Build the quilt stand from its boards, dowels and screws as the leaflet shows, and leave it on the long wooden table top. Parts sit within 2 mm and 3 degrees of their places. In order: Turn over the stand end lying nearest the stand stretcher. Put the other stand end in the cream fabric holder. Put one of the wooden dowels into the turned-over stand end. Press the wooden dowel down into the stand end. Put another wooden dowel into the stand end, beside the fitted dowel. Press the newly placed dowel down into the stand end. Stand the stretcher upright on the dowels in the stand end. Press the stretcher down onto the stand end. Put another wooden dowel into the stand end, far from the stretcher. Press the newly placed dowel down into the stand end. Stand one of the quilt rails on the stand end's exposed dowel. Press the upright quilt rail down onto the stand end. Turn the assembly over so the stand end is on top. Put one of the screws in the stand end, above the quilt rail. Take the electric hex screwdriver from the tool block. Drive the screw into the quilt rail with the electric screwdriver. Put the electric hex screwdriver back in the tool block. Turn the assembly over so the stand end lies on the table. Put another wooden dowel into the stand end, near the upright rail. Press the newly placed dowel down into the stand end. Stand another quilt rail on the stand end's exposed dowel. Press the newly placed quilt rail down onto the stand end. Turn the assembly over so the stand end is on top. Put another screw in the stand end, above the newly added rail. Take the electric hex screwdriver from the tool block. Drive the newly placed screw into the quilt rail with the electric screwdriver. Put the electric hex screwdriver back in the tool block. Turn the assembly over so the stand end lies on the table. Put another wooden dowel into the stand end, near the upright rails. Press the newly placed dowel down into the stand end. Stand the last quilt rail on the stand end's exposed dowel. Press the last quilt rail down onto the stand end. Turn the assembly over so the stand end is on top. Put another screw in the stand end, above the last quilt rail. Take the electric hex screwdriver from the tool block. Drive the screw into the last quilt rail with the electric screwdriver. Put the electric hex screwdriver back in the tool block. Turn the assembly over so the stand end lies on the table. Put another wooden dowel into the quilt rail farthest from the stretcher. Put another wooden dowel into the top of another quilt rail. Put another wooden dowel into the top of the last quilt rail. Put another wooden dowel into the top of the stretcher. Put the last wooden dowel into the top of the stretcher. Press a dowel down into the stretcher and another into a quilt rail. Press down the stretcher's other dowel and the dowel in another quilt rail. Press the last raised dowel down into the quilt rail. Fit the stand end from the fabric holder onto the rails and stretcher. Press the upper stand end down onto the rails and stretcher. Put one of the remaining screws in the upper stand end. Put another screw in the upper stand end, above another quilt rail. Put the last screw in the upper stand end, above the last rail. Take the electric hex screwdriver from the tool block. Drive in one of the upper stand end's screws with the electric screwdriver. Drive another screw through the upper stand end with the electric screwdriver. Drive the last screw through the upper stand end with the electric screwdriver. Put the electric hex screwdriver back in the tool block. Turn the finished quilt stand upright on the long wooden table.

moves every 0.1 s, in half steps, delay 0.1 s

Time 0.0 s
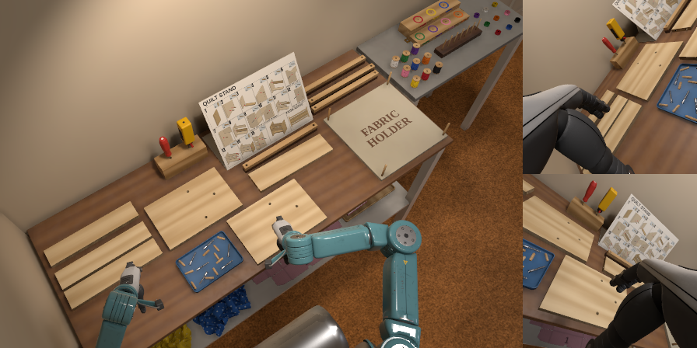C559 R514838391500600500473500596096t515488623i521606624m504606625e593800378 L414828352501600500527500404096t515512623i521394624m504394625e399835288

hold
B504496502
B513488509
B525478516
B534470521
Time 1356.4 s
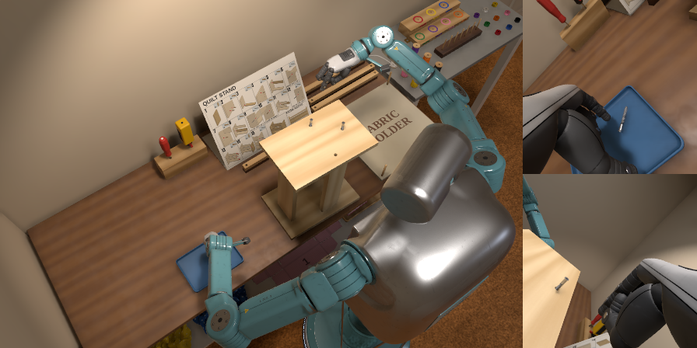C559 R547783499455587479422450463000t521544580i517548625m506544575e640783486 L463878398512598484557479421049t515497624i515409625m506456574e481798319

hold
L498504502502490502500t500497497i500506492
L494508505503478506500t501492490i501512483
L491514509507468509500t500488483i501511484
L489520513509460511500t500491485i501509490
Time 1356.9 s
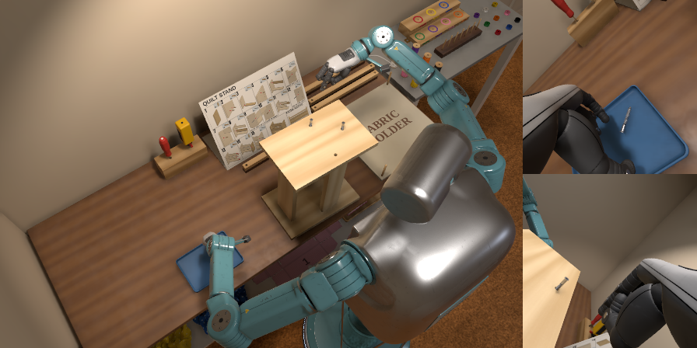C559 R547783499455587479422450463000t521544580i517548625m506544575e640783486 L462879399511599488568484429034t516488615i516422611m506456574e483801320

L487522515509452513500t500490491i501510497
L487522515511448515500t501490497i501510499
L489520513509454515500t502488499i502511500
L491516509507462513500i501505500
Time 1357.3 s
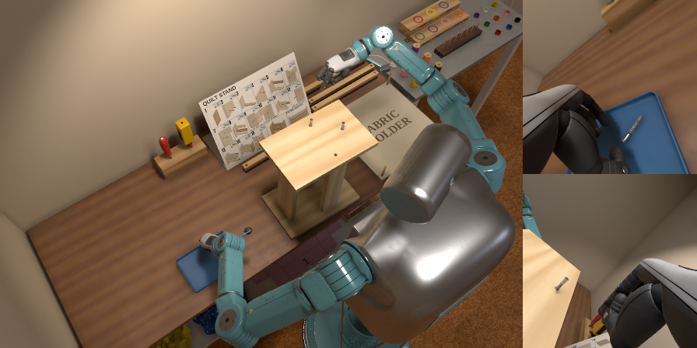C559 R547783499455587479422450463000t521544580i517548625m506544575e640783486 L458884403503600498591496459013t517474606i518435608m506456574e487810323

L493512507505472508500i501505500
L496508506504482504500t500496500i500502500
L498504504502492502500t500501499i501506498m500500499
Lt500503500i500501500m500501500
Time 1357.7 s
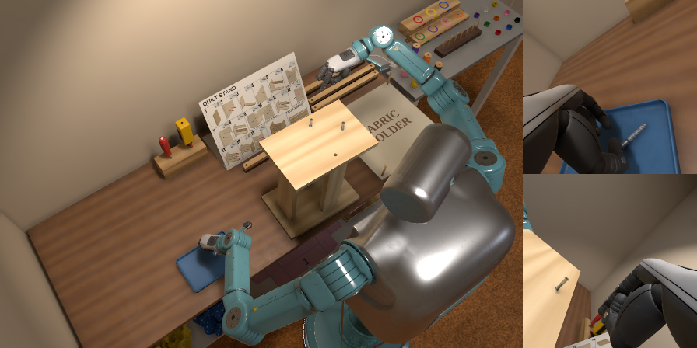C559 R547783499455587479422450463000t521544580i517548625m506544575e640783486 L457886404500600500595500469007t518470606i518438607m506456574e490815326

Lt500499500m500500501
Lt501492497i501507497m500500499
Lt500499500i500499500m500499500
L500508500t500500501i499498501
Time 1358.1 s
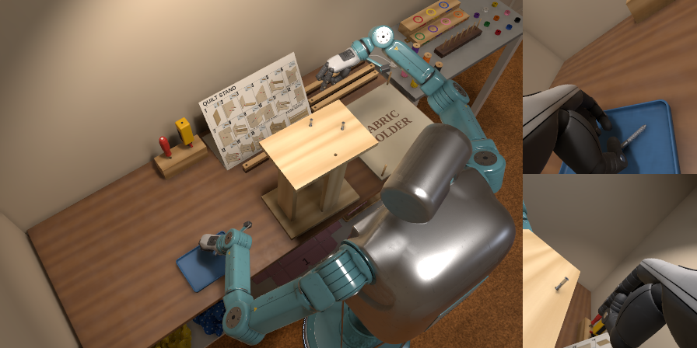C559 R547783499455587479422450463000t521544580i517548625m506544575e640783486 L457886404500600500595500469002t518466605i519443606m506456573e490815326

L500522498500498500500m500500501
L502534498500496500500
L500534498500496500500e507512513
L500528500
